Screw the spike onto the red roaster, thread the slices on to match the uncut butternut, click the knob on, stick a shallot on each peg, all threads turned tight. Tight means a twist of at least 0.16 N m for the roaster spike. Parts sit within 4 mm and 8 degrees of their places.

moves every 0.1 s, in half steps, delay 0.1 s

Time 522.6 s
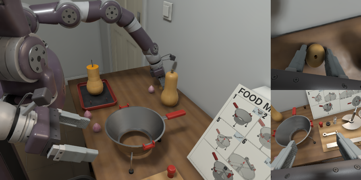C531 R476586338578555529532504405094e428485317 L545641489539592499496500400045e476539473

L493476499500500500509
L480460496
L464450494500502500500
L442442491500504500509
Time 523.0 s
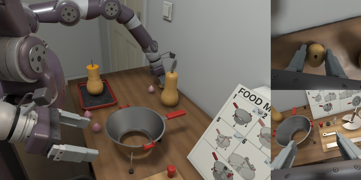C531 R476586338578555529532504405094e428485317 L543636489539592499496500400045e475534473

L426438489499508502500
L412438487500510503500
L406440488500510503500
L402442487499510502509
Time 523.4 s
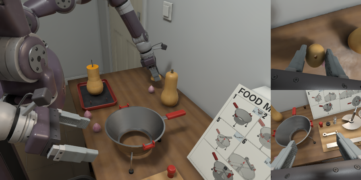C531 R476586338578555529532504405094e428485317 L530624487540592497491501400045e470515473

L402442487499510502500
L402442487499510502500
L402442487497510503500
L402442487497510503500e439430496
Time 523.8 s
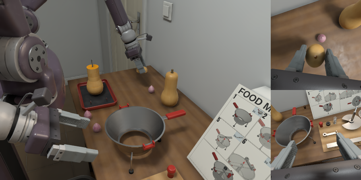C531 R476586338578555529532504405094e428485317 L511611484540592495485501401046e458498473

L405444489500510503509e437432495
L406444488500510503500
L406444488499510502500
L405442486499510502500
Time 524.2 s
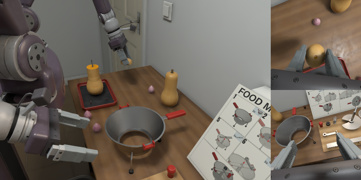C531 R475586338578555529532504405094e428485316 L494601482539592492479501402046e444484471

L405446486499510502500
L403452485499510502500
L400458483499510502500
L400472480499510502500
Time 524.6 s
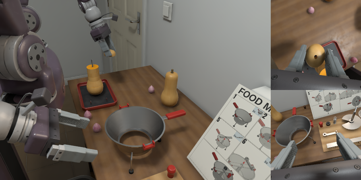C531 R475586338578555529532504405094e428485316 L475589480538592490472501404046e427473467

L403486480499510502500
L416500480499510502500
L430510481499508504500
L452512486
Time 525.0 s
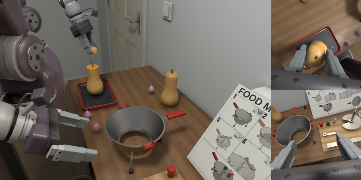C531 R475585338578555529532504405094e428485316 L453584475538592486465501406046e414468461

L469510490500502503500
L485506496500502500500
hold
hold
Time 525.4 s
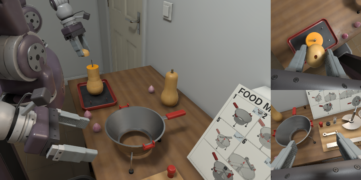C531 R475585338578555529532504405094e428485316 L445586473537592486462501407046e411468461

L500500500
hold
L510500498
L521500497
L534502494
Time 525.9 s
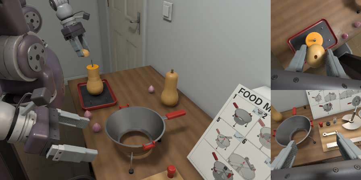C531 R475585338578555529532504405094e428485316 L446586473537592486462500407046e411468461

L542502490
L536504491
L525506495
L511512499
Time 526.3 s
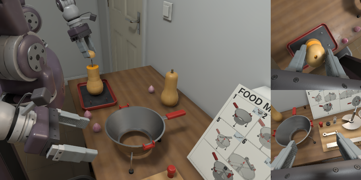C531 R475585338578555529532504405094e428485316 L453587471536592486462500407046e415469461

L503516500
L500516500
L500516500
L500520500
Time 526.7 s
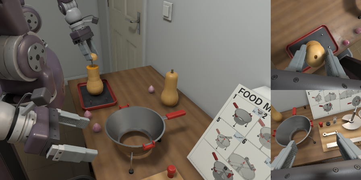C531 R475585338578555529532504405094e428485316 L455590471537592485462500407046e417472462

L500524503
L499532502
L498534499
L498528499
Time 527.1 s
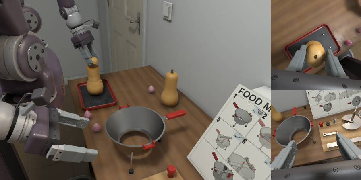C531 R475585338578555529532504405094e428485316 L455594471537592485462500407046e419477465

L498520499
L498512499499500502500
hold
hold
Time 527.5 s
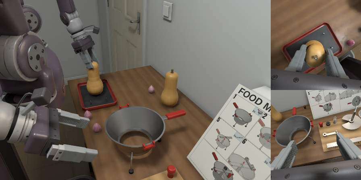C531 R475585338578555529532504405094e428485316 L455600471537592485462500407046e421481466

L500500500500500500525
hold
hold
hold
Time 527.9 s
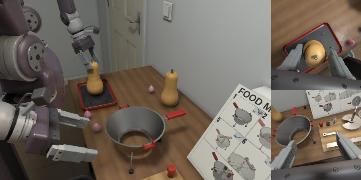C531 R475586338578555529532504405094e428485316 L455600471536592485462500407071e421481466

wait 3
R515496504500502503500 L495488503
R532494508499504504500 L489474507500496500500
R559492513498506509500 L483460517502486501500
R580490516498508512500 L480454528500474503500
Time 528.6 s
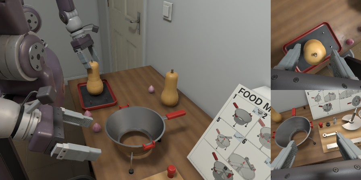C531 R478585338578556528531505405094e432484318 L453598471537592486463500407071e419478465

R594490521497510513500 L483460543499468504500
R600490523497512513500 L487470557499466504500
R603490523497514513500 L491480568500466503500
R605490524495514512500 L496486571500464503500
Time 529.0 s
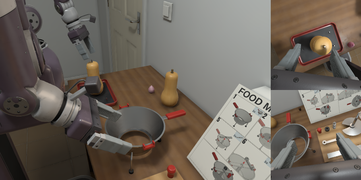C531 R495583342575562524526506404094e451478333 L450590477537593492480500402071e415471464

R605492527495514512500 L498490571500464503500
R608494529498512512500 L501492571500464503500
R605500532498512512500 L504494571500466503500
R603506538497512513460 L507496568503468503500
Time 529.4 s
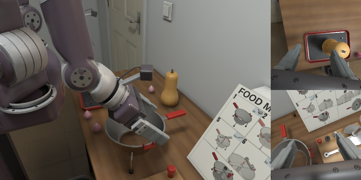C531 R520582349570570515515507401094e461475347 L449587494536593502509499400071e415470469

R600512546495512512460 L507498555503474503500
R590520551497512510460e548532539 L505500538502482501500
R567522550498510509485 L502500520500490500500
R542520543499508507500 L498498506
